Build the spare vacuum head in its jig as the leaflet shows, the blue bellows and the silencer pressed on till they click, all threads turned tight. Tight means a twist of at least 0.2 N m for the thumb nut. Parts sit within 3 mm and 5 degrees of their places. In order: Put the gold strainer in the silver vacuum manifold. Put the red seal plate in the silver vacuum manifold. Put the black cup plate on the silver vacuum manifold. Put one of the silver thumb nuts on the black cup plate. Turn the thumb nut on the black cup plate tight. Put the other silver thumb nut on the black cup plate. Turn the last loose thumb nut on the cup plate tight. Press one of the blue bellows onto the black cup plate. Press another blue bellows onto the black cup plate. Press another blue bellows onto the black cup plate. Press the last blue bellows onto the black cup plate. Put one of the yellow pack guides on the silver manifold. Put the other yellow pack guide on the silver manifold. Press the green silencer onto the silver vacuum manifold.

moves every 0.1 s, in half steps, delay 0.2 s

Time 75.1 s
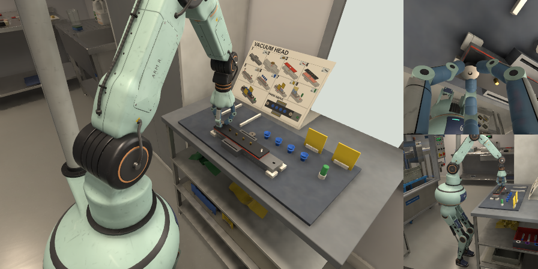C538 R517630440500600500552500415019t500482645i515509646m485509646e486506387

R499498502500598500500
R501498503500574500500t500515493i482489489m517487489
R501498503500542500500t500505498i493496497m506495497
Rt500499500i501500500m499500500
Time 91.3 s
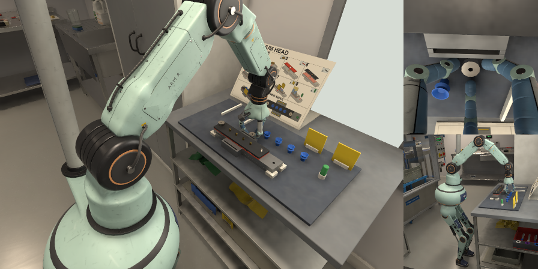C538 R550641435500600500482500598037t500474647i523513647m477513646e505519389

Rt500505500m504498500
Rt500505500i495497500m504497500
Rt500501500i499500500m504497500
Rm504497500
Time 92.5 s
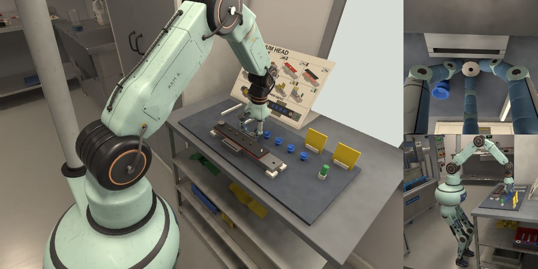C538 R550640435500600500482500598022t500478646i519511647m488507646e505519389

Rt500512495i484491492m514493492
hold
Ri484490492
hold
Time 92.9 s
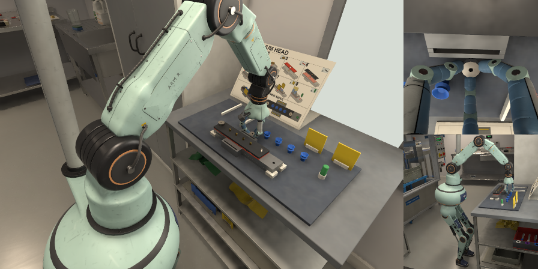C538 R550640435500600500482500598019t500480646i517511646m488506645e505519389

hold
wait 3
R500496500
R500490500
R500482500
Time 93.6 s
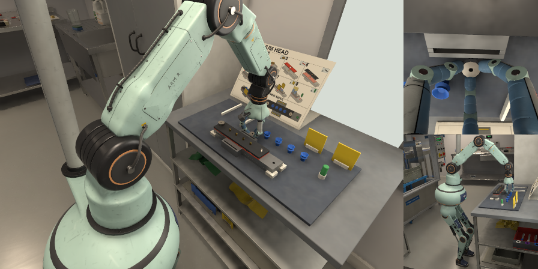C538 R550640435500600500482500598019t500480646i517511646m488506645e505519389

R499476497
R501462487500492500500
R500452472499480502500
R499452453497450501500m514495493
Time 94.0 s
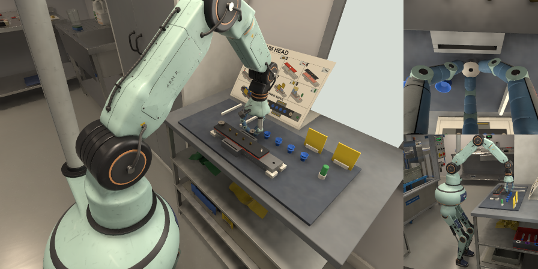C538 R550636435500600500481500598019t500480646i517511646m488506645e504517388

R499460437498422499500
R499470433498410499500t500512494i483489491m515494492
R498480435497408501500t500514493i481488489m517492490
R499488437496408500500t500516492i478487487m519491488
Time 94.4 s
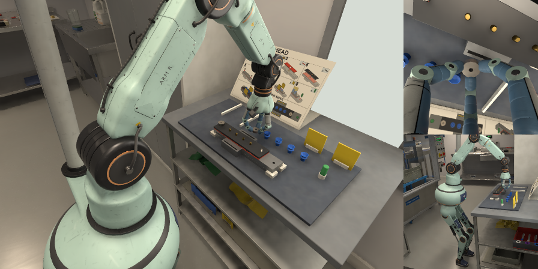C538 R550627425501600500449501586019t500480646i517511646m489506646e500509381

R499492437496408500500t500516492i477486486m520490487
R498496435496412500500
R498502435497422501500
R497506452497448501500
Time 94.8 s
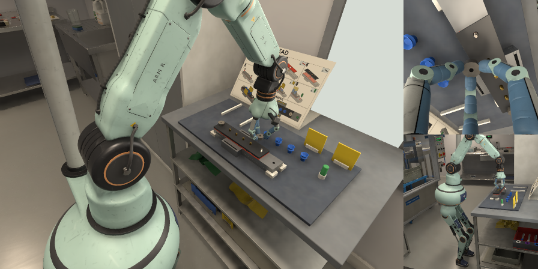C538 R550624409502600498403502526019t500481645i517511646m489506645e497504373

R499508474497474501500
R500506491t500513494i480487489m516493491
Rt500510495i483489491m513495493
hold
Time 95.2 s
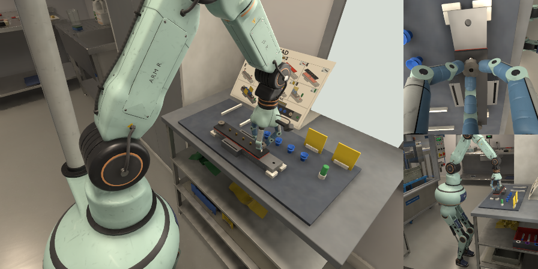C538 R549625401502600497400502493019t500481645i517511646m489506645e496501369

hold
R500502500t500511495
R502506501499498502500
R502508501
R500510500
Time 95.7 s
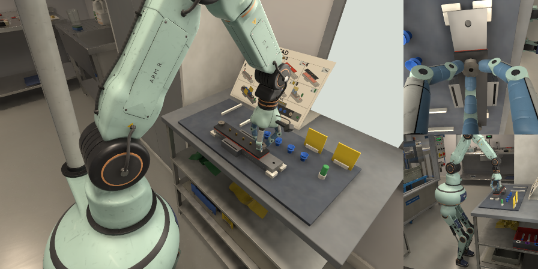C538 R549626401502600497400502493019t500481645i518511646m489506645e496502369

R498510499
R500508500
hold
hold
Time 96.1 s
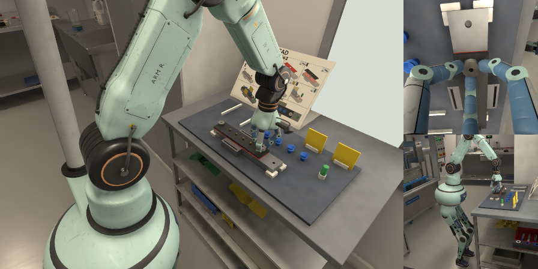C538 R550628401502600497400501492019t500481645i518511646m489506645e498503370

R500500500
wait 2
R500504500
R500506500
R500506500i482490490m513496493
R500504500500506500500
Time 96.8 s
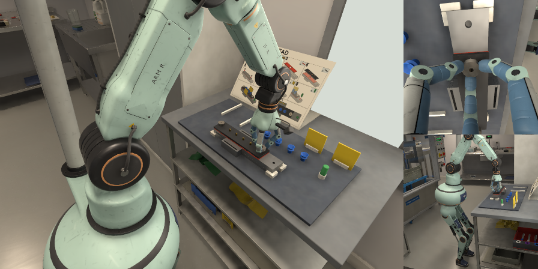C538 R550629401502600497400501492019t500481645i518511646m489506645e498503370

R503502499501534498500t500512495i481489490m514495493
R504502500503564499500t500511495i482490490m512495493
R504502500503588499500t500511495i481489490m514494493
R505502498503606499500t500513494i479487488m516492491
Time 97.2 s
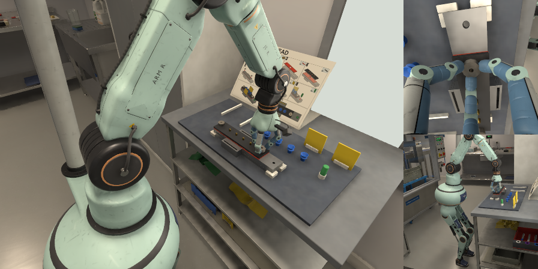C538 R550629401502600497400502503019t500481645i517511646m489507646e499503371

R505502498501612498500t500515493i477486486m518491489
R506502497501612498500t500516492i476486485m519491488
R505502496503614499500
R503502495503612499500
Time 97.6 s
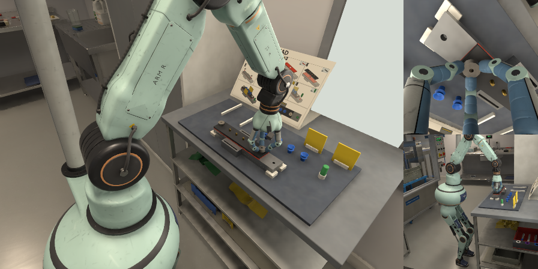C538 R551629401501600498428502569019t500481645i517511646m489507646e499504370

R503502495503612499500
R501502494501614498500
R500502496500612500500
R500502496500612500500
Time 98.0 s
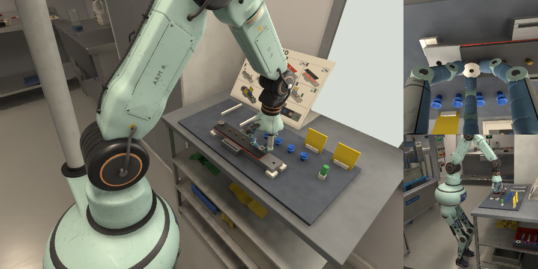C538 R551629400500600500504500600019t500482645i517512646m489507645e500504369

R498502495500612500500
R498502496500612500500
R498502496500614500500
R497502498500614500500
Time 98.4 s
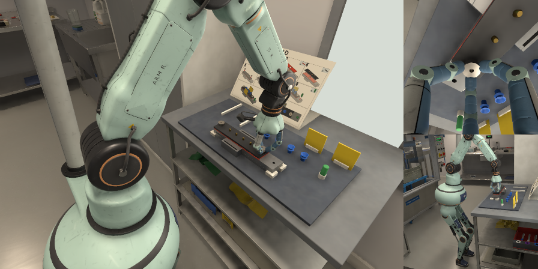C538 R551630399500600500577500564019t500482645i517512646m489507645e500504369

R497502498500612500500
R496502500500612500500
R496502500500614500500m519492489
R495500502500614500500
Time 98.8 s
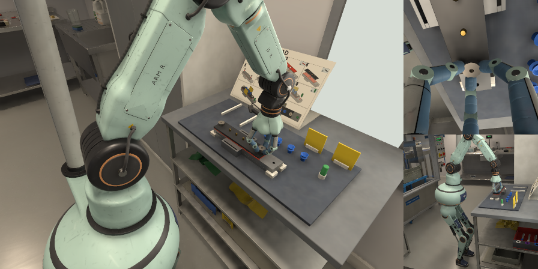C538 R550630398500600500599500485018t500482645i517511646m489507645e499503369

R496500502500612500500
R496502502500612500500
R497502505500612500500
R497502505500614500500
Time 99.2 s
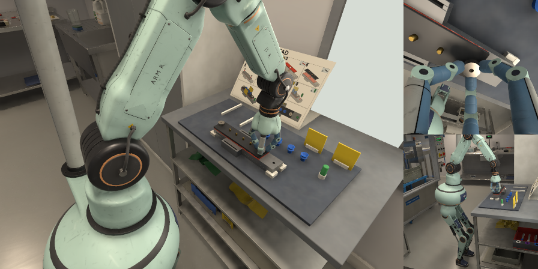C538 R549630398500600501562500422019t500482645i517511646m489507646e499503369

R500502504500612500500
R500502504499608502500
R502500505499594502500
R501502503500572500500t500512495i481489490m515495493
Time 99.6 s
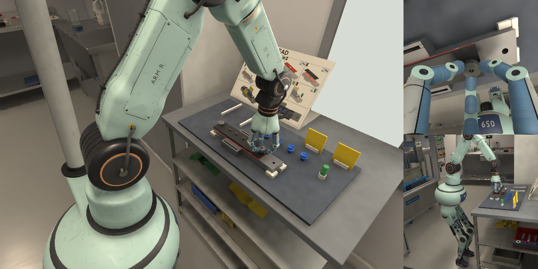C538 R549630399501600500473501404019t500482645i517511646m489507646e498503369

R502502501500540500500t500504498i493496497m505498498
R500500500500514500500t500499500i501500500m499500500
R500502500t500497500i503501500m497501500
Rt500495500i504502500m496502500
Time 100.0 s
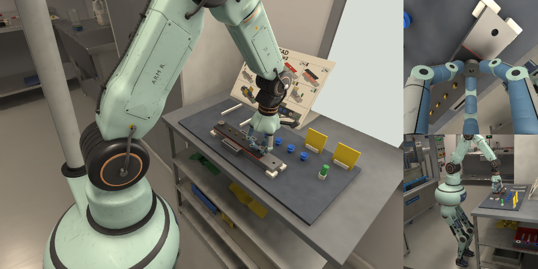C538 R549630400500600500428500431019t500481645i517512646m488507646e499503369

Rt500488501i509504500m486508500
Rt500490501i507503500
Rt500495501m490506500
Ri501500500
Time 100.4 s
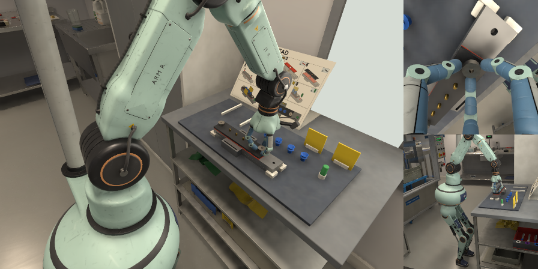C538 R549630400500600500427500432031t500475646i522514647m483510646e499503370

hold
hold
hold
R501500498500466500500
R499500497500428500500
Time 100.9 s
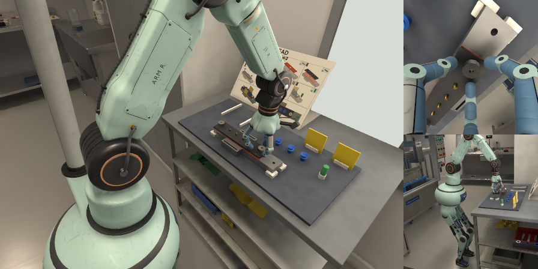C538 R549630400500600500427500431045t500470646i526515647m473515646e499503370

R500500496500404500500
R500498496500390500500
R500500496500382500500
R502500497500384500500
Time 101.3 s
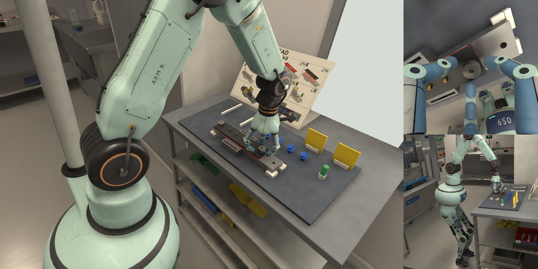C538 R549630399500600500475500403045t500470646i526515647m473515646e499503369

R504500498500382500500
R504500498500384500500
R504500498500384500500
R504500500500384500500
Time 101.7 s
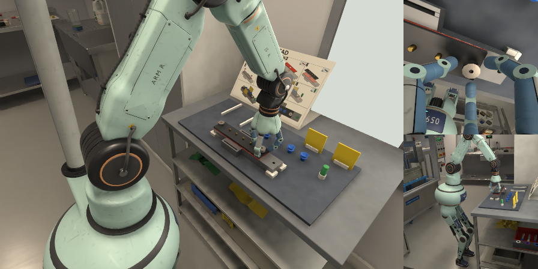C538 R549630399501600500549500413045t500470646i526515647m473515646e499503369

R503500502500382500500
R503500502499382502500
R503498502500382500500
R503498502500380500500
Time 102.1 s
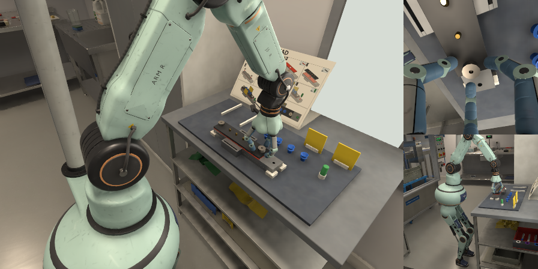C538 R550630399501600500600499493045t500470646i526515647m473515646e499503369

R501500503500382500500
R500500504500382500500
R501500503500382500500
R499500502500384500500
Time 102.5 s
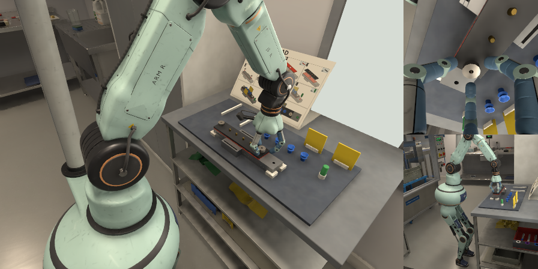C538 R551629399500600500576500565045t500470646i526515647m473515646e499503369

R499500502500384500500
R499500502500384500500
R497500501500384500500
R497500501500380500500
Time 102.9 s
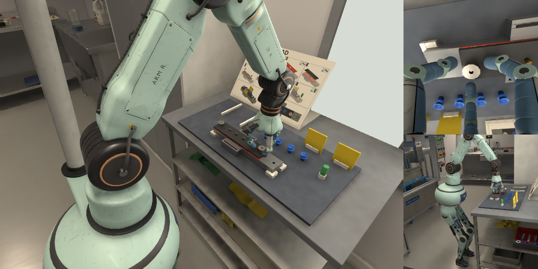C538 R551629400500600500488500599045t500470646i526515647m473515646e499503369

R498498499500382500500
R500500500500384500500
R500500500500382500500
R498500499500386500500t500505500i496498500m504498500
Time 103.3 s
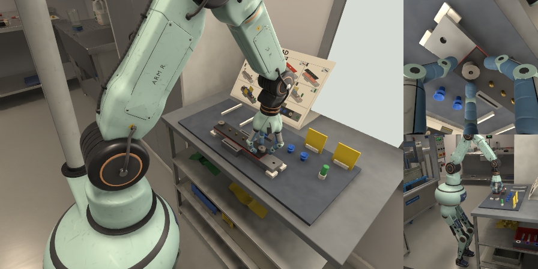C538 R550629400500600500421500562045t500470646i526515647m473515646e499503369

R499498497500404500500
R501500498501426498500t500505500i496498500
R500500500501460498500t500505500i496497500m504498500
R500500500500486500500t500505500i496497500m503498500
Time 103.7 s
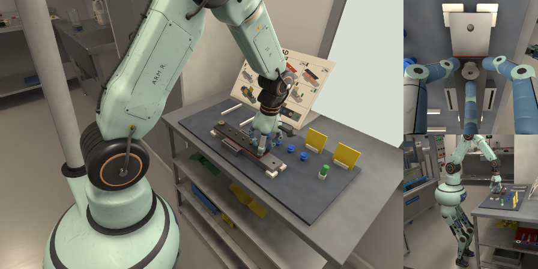C538 R550629399500600500401500484039t500473646i524514647m476514646e499503369

Rt500505500i496497500m503498500
Rt500505500i496498500m503498500
Rt500505500i496498500m503498500
Rt500499500i496498500m504498500
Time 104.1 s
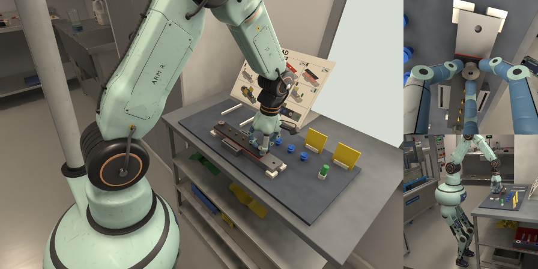C538 R550629399500600500406500466028t500480647i519511647m480512646e499503369

R500500500500516500500t500499500i499500500
R499500502500548500500m504498500
R499500502500580500500t500505498i494497497m504498498
R500500500500602500500t500512495i485492493m512492494
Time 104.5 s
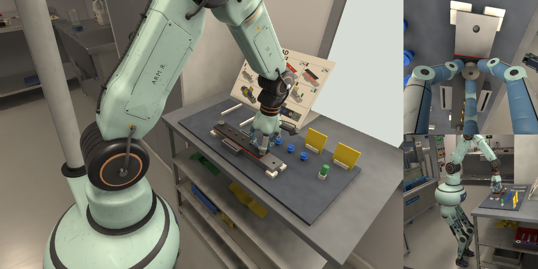C538 R550629399500600500403500476024t500480647i518510647m483511647e499503369

R501500498500612500500t500518491i478488487m519487488
R501500498500616500500t500519490i477487486m520486486
R500500500500620500500t500518491i479486487
R500500500500620500500
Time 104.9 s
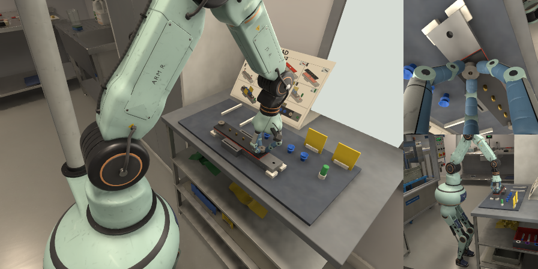C538 R550629399500600500413500549020t500482646i514510646m485511646e499503369

R500498500500618500500m519486487
R500498500500618500500
R501498498500618500500
R501498498500616500500
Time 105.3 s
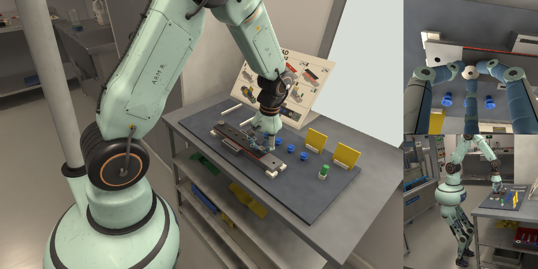C538 R550629400501600500484500599019t500482646i514509646m485511646e499503369

R501500498500618500500
R500500500500618500500
R500498500500620500500
R500498500500618500500
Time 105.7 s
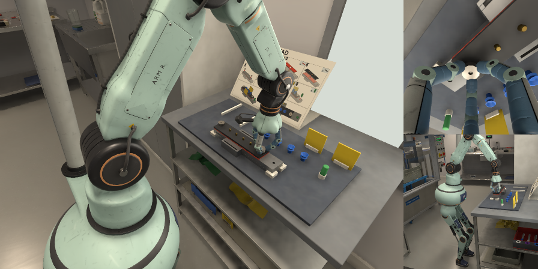C538 R550629399500600500557500582019t500482646i515509646m485511645e499503369

R498498499500618500500
R498500499500620500500
R500500500500620500500
R500498500500618500500
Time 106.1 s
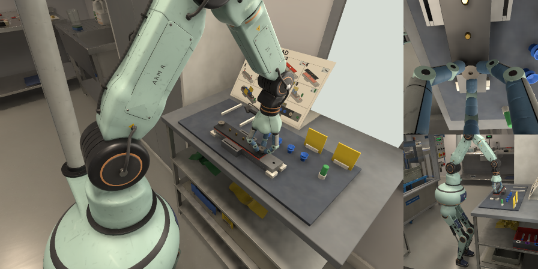C538 R550629399500600500600500497019t500482646i514509646m485510646e499503369

R500498500500618500500
R500498500498618499500
R500498500498620499500
R500500500500618500500
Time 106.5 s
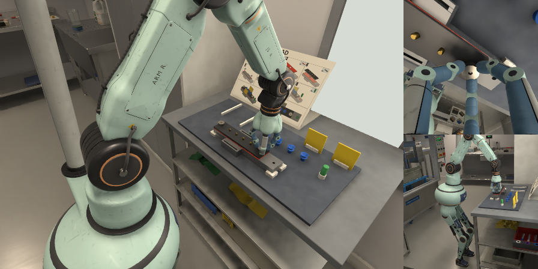C538 R550630399500600500561500421019t500482646i514509646m485510645e499503369

R500498500501616498500
R499498502500618500500i480485487m518486488
R499500502500610500500
R500500500500588500500
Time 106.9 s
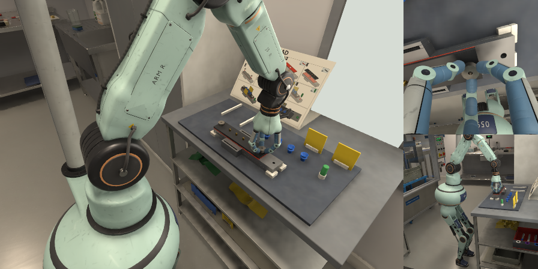C538 R550630399500600500477500403019t500482646i514509646m485510646e499503369

R500498500500560500500t500510495i488492493m511492494
R502498501500528500500t500501500i499499500m501499500
R502500501500508500500t500498500i502501500m498501500
Rt500496500i503502500m497502500
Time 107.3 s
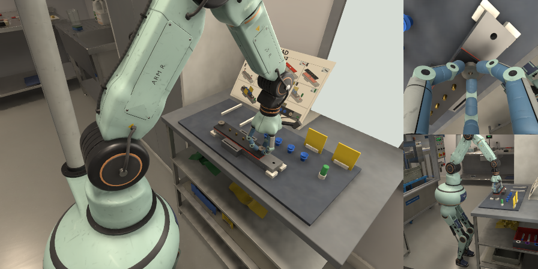C538 R550630399500600501428501431020t500482646i515509646m485510646e499503369

R500500500t500495500i506503500m496502500
Rt500495500i506503500m495501500
Rt500497500i504501500
Rm498500500
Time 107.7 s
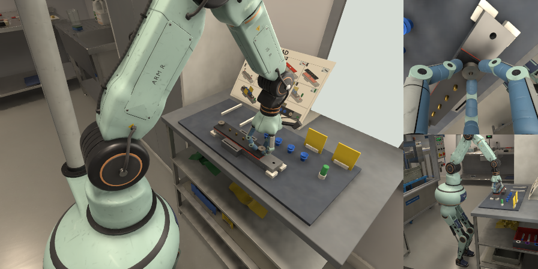C538 R550629399500600501427501431029t500477646i519512647m481513646e499503369

R500500500500484500500
R500500500500452500500
R500500500500420500500
R500500500500398500500
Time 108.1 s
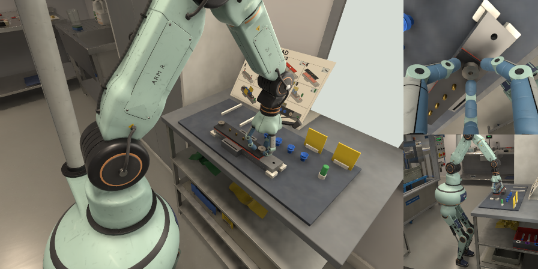C538 R550629399500600501434501425034t500475646i522512647m478513646e499503369

R500500500500388500500
R500500500500384500500
R500500500500382500500
R500500500500382500500
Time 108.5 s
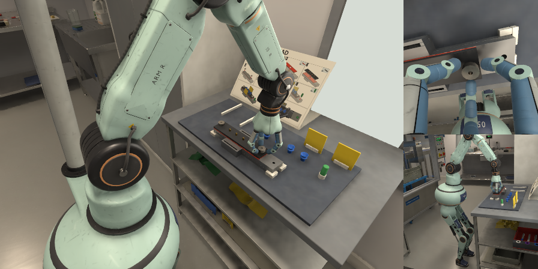C538 R550629399500600500505500400034t500475646i522512647m478513646e499503369

R500500500500384500500
R500500500500382500500
R500500500500384500500
R500500500500382500500
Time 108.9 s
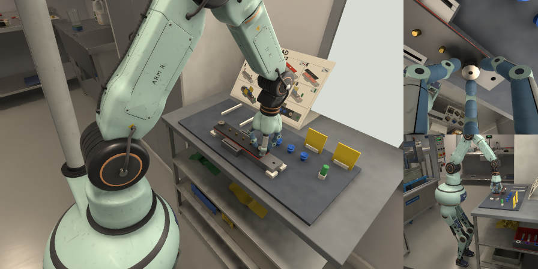C538 R550629399500600500580500440034t500475646i522512647m478513646e499503369

R500500500500382500500
R500500500500380500500
R500500500500382500500
R500500500500384500500
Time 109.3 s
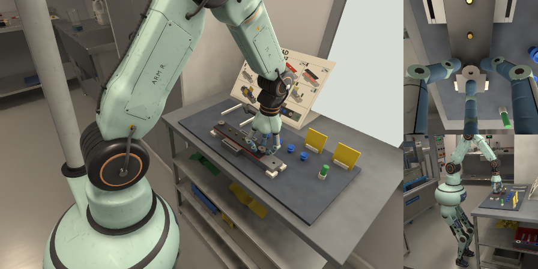C538 R550629399501600500597499525034t500475646i522512647m478513646e499503369

R500500500500384500500
R500500500500382500500
R500500500500384500500
R500500500500384500500
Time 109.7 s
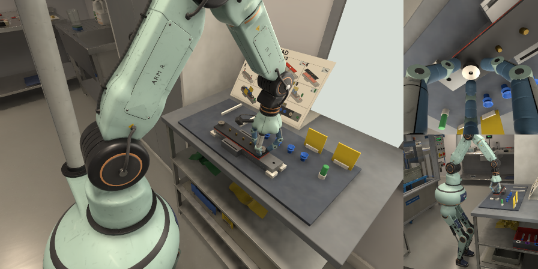C538 R550629399501600501542499591034t500475646i522512647m478513646e499503369

R500500500498382499500
R500500500498384499500
R500500500500382500500
R500500500500382500500
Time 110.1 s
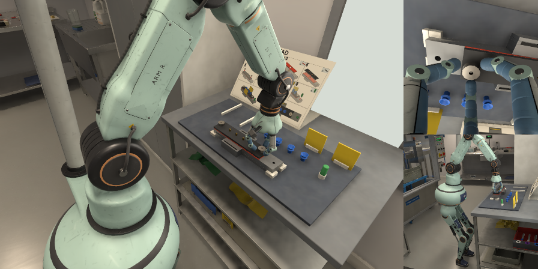C538 R550629399501600500457500590034t500475646i522512647m478513646e499503369

R500500500500382500500
R500500500500382500500
R500500500500392500500t500505500i496498500m503498500
R500500500500412500500
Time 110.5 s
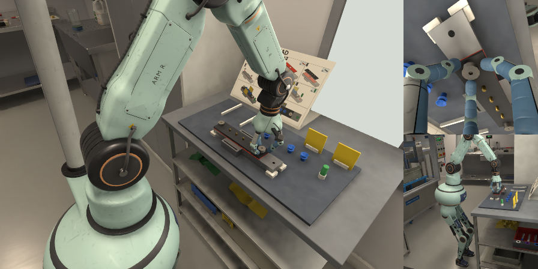C538 R550629399500600500403500524034t500475646i522512647m478513646e499503369

R500500500500440500500i496498500m503498500
R500500500500472500500t500505500i495497500m504498500
R500500500500492500500m503498500
Rt500499500i495497500m504498500
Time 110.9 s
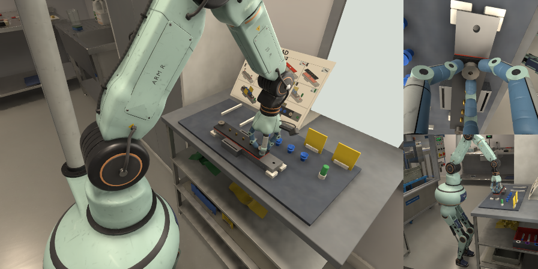C538 R550629399500600500405500468026t500480646i518510647m481511646e499503369

Rt500501499i498499499m500499500
R499500502500516500500t500509497i490494495m509495496
R499500502500548500500t500516493i482490489m517490490
R500500500500580500500t500520490i476487485m522487486
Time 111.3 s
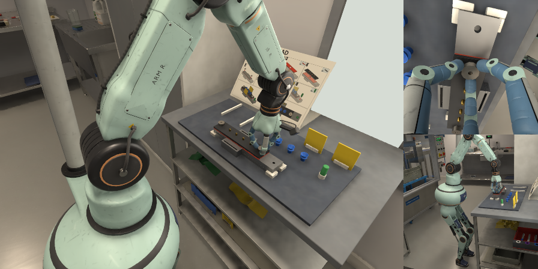C538 R550629399500600500406500467023t500480647i516509648m483510647e499503369

R500500500500604500500i476488485m520487487
R500500500500614500500t500518491
R499498502500616500500i476489486m520486487
R499498502500618500500
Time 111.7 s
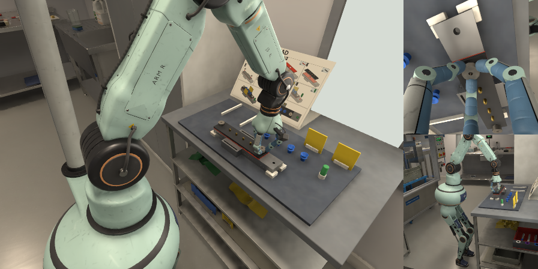C538 R550630399500600500405500530019t500483646i516507646m485510646e499503369

R502500501500618500500
R502500501500618500500
R502498501500618500500
R502498501500616500500
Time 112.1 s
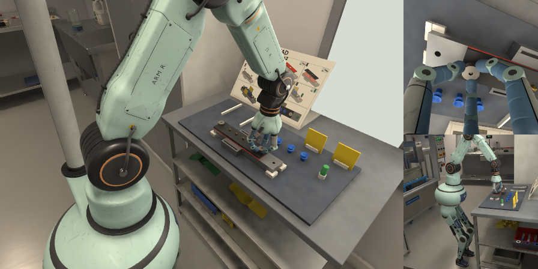C538 R550630399500600500463500593019t500483646i516508646m485510646e499503369

R502500501500618500500i476490486
R502500501500618500500
R502498501500618500500
R503500499500618500500
